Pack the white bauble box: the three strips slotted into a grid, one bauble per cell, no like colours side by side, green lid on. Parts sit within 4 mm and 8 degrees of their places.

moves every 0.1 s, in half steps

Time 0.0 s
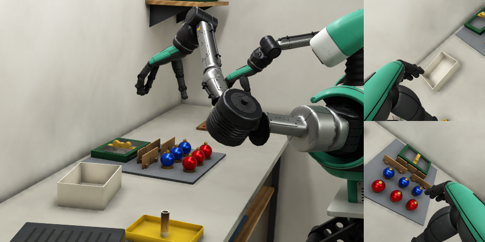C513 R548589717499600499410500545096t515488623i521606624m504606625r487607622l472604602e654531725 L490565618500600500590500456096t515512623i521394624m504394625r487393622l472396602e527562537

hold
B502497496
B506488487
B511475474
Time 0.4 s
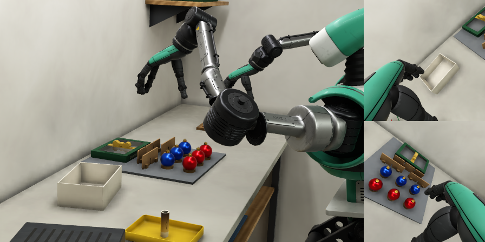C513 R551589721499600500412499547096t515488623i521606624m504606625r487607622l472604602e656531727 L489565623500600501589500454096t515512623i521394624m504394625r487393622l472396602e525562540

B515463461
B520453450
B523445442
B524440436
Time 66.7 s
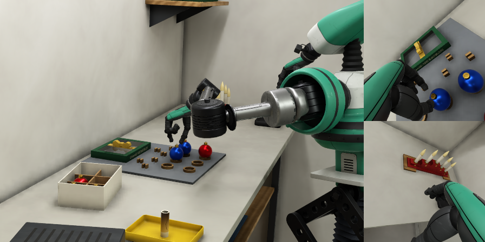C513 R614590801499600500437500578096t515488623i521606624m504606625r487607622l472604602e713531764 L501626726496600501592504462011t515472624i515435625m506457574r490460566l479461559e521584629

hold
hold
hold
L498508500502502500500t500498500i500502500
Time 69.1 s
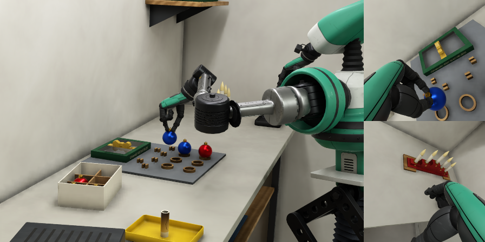C513 R614589801499600500437500578096t515488623i521606624m504606625r487607622l472604602e713531764 L493613713495600502597506475001t515466624i516444625m506456565r490458558l478459552e522579622

L440498407500470498500m500499498r500499498l500499498
L440500407500470500500
L442500406500470500500
L442500406500470500500
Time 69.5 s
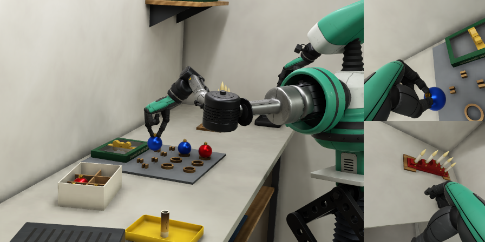C513 R614589801499600500437500578096t515488623i521606624m504606625r487607622l472604602e713531764 L481613694495600501600505496001t515466624i516444625m506455563r490458557l478458551e527575610

L442498406498470500500
L442500406498470498500
L440500407500470498500
L440498407500470500500
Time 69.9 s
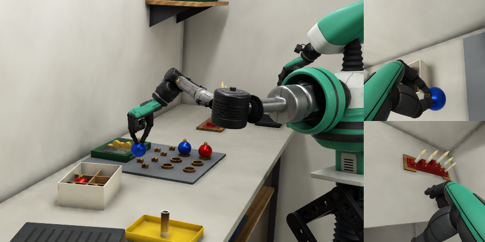C513 R614589801499600500437500578096t515488623i521606624m504606625r487607622l472604602e713531764 L469613675496600500598504517001t515466624i516444625m506455563r490458556l478458551e532571602

L442498406498470500500
L442498408498470500500
L442500408500470500500
L442500408500470500500e507502491
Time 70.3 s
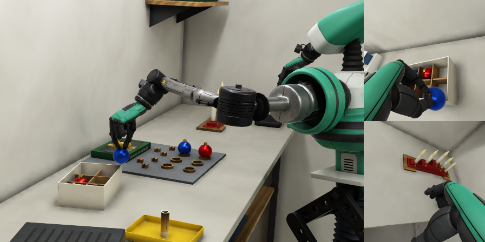C513 R614589801499600500437500578096t515488623i521606624m504606625r487607622l472604602e713531764 L457613656497600499593503537001t515466624i516444625m506455563r490458556l478458551e535568599

L445500412498472500500
L450498421498476500500
L461498440498480500500
L475498460500486500500
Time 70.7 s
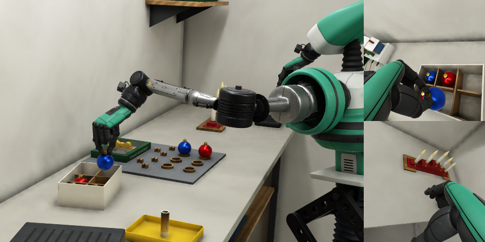C513 R614589801499600500437500578096t515488623i521606624m504606625r487607622l472604602e713531764 L447613641498600498585503552001t515466624i516444625m506455563r490458556l478458551e535569598

L486498480
L495498493498498502500
L500500500
hold
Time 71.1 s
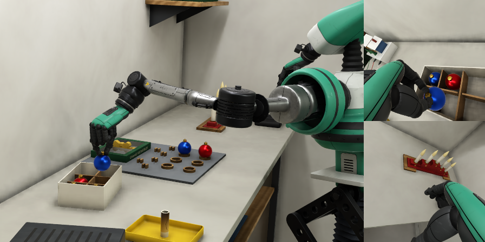C513 R614589801499600500437500578096t515488623i521606624m504606625r487607622l472604602e713531764 L446613639497600498584504553001t515466624i516444625m506455563r490458556l478458551e535569599

L502502502
L502516502502500502500
L502534502503500504500
L502556502503500504500
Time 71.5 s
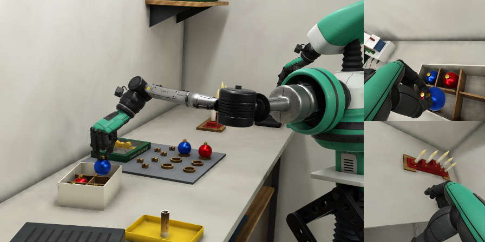C513 R614589801499600500437500578096t515488623i521606624m504606625r487607622l472604602e713531764 L446618640495600499584505553001t515466624i516444625m506455563r490458556l478458551e536569598

L502568502
L502562500
L500546500
L500530500
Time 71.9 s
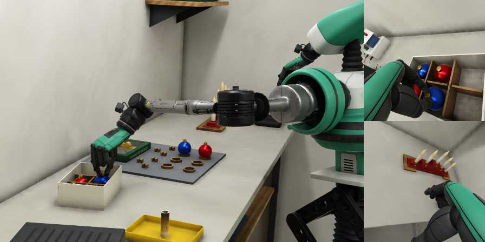C513 R614589801499600500437500578096t515488623i521606624m504606625r487607622l472604602e713531764 L446629640495600499584505554001t515466624i516444625m506455563r490458556l478458551e535570598

L500520500
L502512500
hold
L500500500
hold
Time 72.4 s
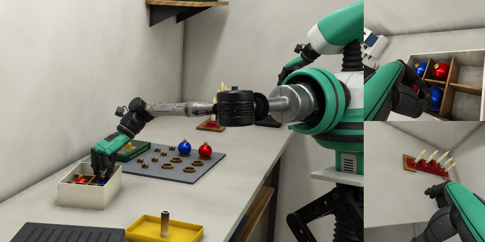C513 R614589801499600500437500578096t515488623i521606624m504606625r487607622l472604602e713531764 L447632640495600499584505553001t515466624i516444625m506455563r490458556l478458551e535570599

Lt501491497i501509497r500499499
Lt500497499i500503499r500499500
L500500500t500501500i500499500r500501500
Lt500501500i500499500r500501500
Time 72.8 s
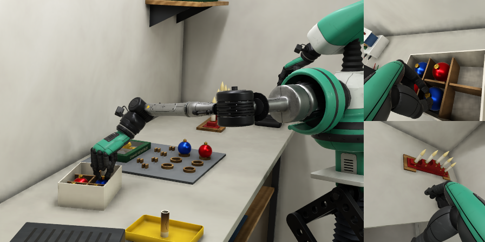C513 R614589801499600500437500578096t515488623i521606624m504606625r487607622l472604602e713531764 L446632640495600499584505553003t515467624i516443625m506455563r490458556l478458551e535570599

Lt500502500i500498500
Lt500502500i499498500
L502496500t500504500i499496500
L502480500t500503500i499495500m500500502r500501502l500501501
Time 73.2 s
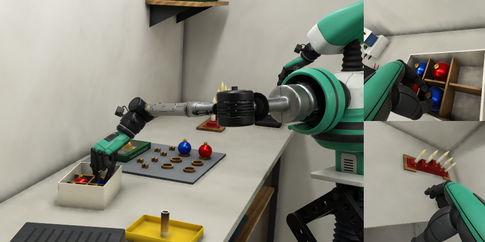C513 R614589801499600500437500578096t515488623i521606624m504606625r487607622l472604602e713531764 L447631640495600499584505554008t514470624i516440625m506455563r490458556l478458551e535570599

L502460502m500499504r500501504l501503503
L509442517500504500500i500497500m500500505l500501504
L520438537500508500500m500503505r500501506l500501503
L537458563500516500500i500499500m500502505l501501506
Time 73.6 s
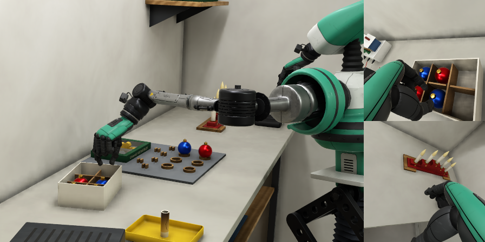C513 R614589801499600500437500578096t515488623i521606624m504606625r487607622l472604602e713531764 L449620645495600499586505550010t514471624i515436625m506457569r491460562l478460555e536569598

L550482581500524500500m500501505r500500504
L556498594500528500500m500499504r500500502
L557502598500528498500m500500502r500500502
L559502599500528498500m500500502
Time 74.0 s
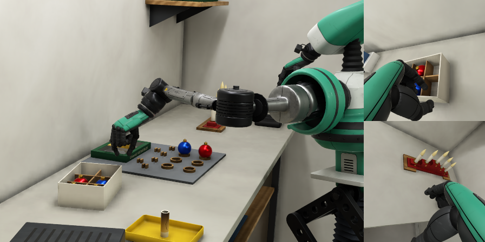C513 R614589801499600500437500578096t515488623i521606624m504606625r487607622l472604602e713531764 L461619664495600500594505533011t514472624i515435625m507457573r491460565l479461559e535569599

L559502598500528498500
L559502598500528500500
L559500598500528500500
L559502598500528500500
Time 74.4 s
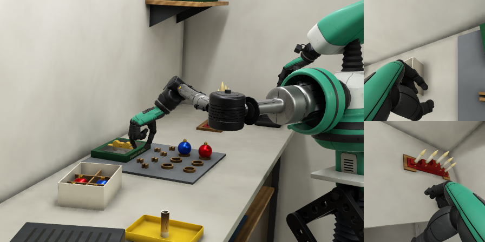C513 R614589801499600500437500578096t515488623i521606624m504606625r487607622l472604602e713531764 L473620684494600500599505513011t514472624i515435625m507457575r491460566l479461559e530573605

L559502598500528498500
L559502598500528498500e472518551
L559500598500528500500t501500500
L557498598500528500500
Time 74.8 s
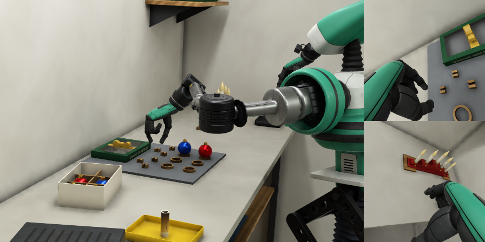C513 R614589801499600500437500578096t515488623i521606624m504606625r487607622l472604602e713531764 L485620704495600501600505493011t515472624i515435625m507457575r491460566l479461559e525577615

L559502598500528500500
L559502598500528500500
L559502598500528500500
L554500592500530500500
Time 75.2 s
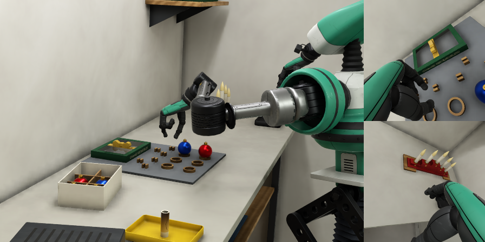C513 R614589801499600500437500578096t515488623i521606624m504606625r487607622l472604602e713531764 L497620725495600501596505474011t515472624i515435625m507457575r491460566l479461559e520582630

L551504585500530500500
L548514579502520500500
L547524575502510500500e499516569
L536526559
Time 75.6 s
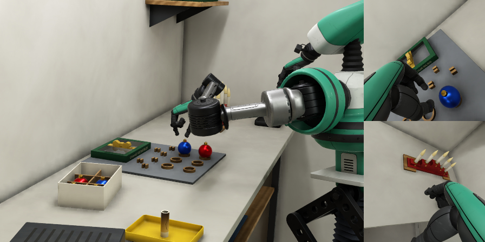C513 R614589801499600500437500578096t515488623i521606624m504606625r487607622l472604602e713531764 L507624741496600502592505462011t515472624i515435625m507457575r491460566l479461559e519586644

L523520539
L511514518
hold
hold
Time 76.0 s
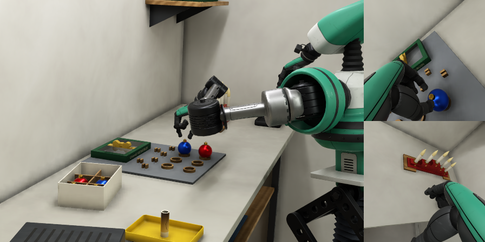C513 R614589801499600500437500578096t515488623i521606624m504606625r487607622l472604602e713531764 L509626744495600502592505462011t515472624i515435625m507457575r491460566l479461559e520588649

L502500498
Lt500498500i500502500
L500508500t500496500i500504500
L500518500t500496500i500504500
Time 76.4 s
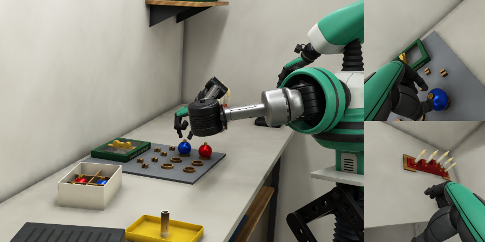C513 R614589801499600500437500578096t515488623i521606624m504606625r487607622l472604602e713531764 L509627744495600502592505462007t515469624i515437625m507457575r491460566l479461559e520588649

L500522498t499496500i500504500
L500518498t500496500i501505500
L500510498
Lt500496500i500505500
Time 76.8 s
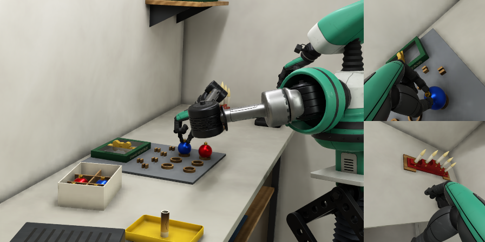C513 R614589801499600500437500578096t515488623i521606624m504606625r487607622l472604602e713531764 L509630744495600502592505462002t515466624i516441626m507457575r491460566l479461559e520589649

Lt500498499i500503499
Lt501494498i501508497m500500498r499500499l500500499
Lt501491497i502510496m500500497r500500497l500500497
L500502500t501490497i502511496
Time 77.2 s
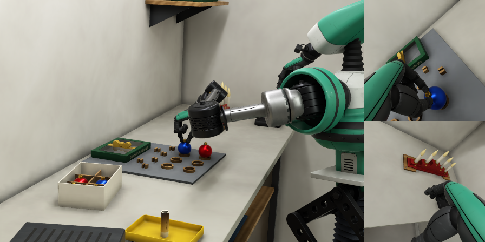C513 R614589801499600500437500578096t515488623i521606624m504606625r487607622l472604602e713531764 L509630744495600502592505462001t515465624i516442625m507457573r490460564l479461558e520589649

Lt501493498i501507498m500500497r500500497
Lm500500497r500500497l500499498
L500500500m500500497r500499498
L500484500
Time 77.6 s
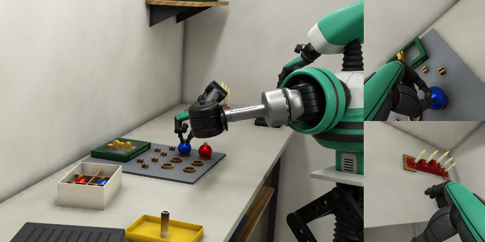C513 R614589801499600500437500578096t515488623i521606624m504606625r487607622l472604602e713531764 L509630744495600502592505462001t515465624i516442625m507457569r490460561l479460555e520589649

L500462500
L497430496t501492498i502508497m500499498r499499499l500499499
L492416489i502509497m500500497r499499498l500499498
L473428470500490500500t501495499i501505499m500500497e493468481
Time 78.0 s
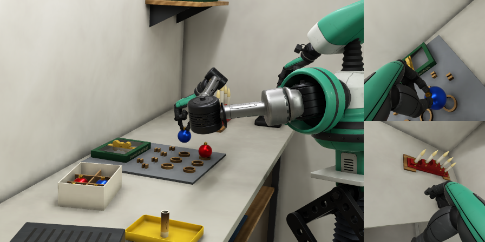C513 R614589801499600500437500578096t515488623i521606624m504606625r487607622l472604602e713531764 L508616743495600502592505462001t515465624i517443625m507456567r490459559l478459554e519586649

L455456449500482500500m500500498r500499498
L437482429500476500500
L430494421500474500500
L427500417500472500500
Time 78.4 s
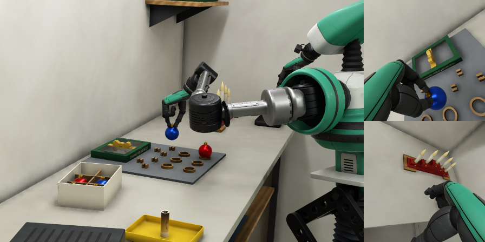C513 R614589801499600500437500578096t515488623i521606624m504606625r487607622l472604602e713531764 L495613728495600502598505479001t515466624i516442626m507456565r490458558l478459553e519582639

L427498417500474500500
L427498417500474500500
L427500417498474500500
L425500417498472498500
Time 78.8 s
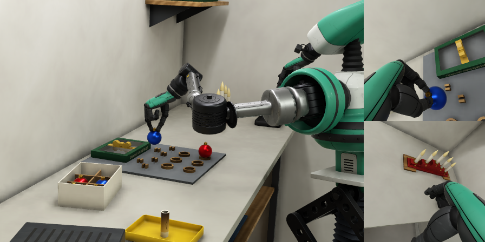C513 R614589801499600500437500578096t515488623i521606624m504606625r487607622l472604602e713531764 L480613711495600501600505497001t515466624i516442626m507456565r490458558l478459553e521580627

L425500417500472498500e511484458
L427498417500474500500e511480460
L427498417500474502500
L427498417498474500500
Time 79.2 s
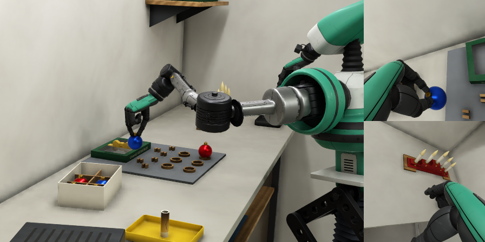C513 R614589801499600500437500578096t515488623i521606624m504606625r487607622l472604602e713531764 L465613694496600500599504516001t515466624i516442626m507456565r490458558l478459553e523577619

L427500419498472500500
L427500419500472500500t501494498i501506497
L427500417500474500500
L427498415500474500500t501492498i501507498
